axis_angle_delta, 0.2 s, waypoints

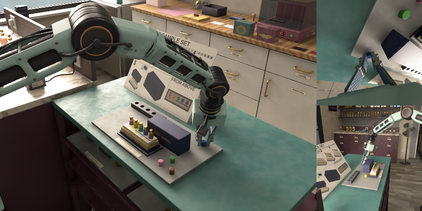R 709 -111 38, 23 27 -93, -76 65 0, 15. Camera 90 -673 645, 52 69 -50, 80 -60 1

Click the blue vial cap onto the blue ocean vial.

position: -0.1 0.1 1.5; gripper: 0.8
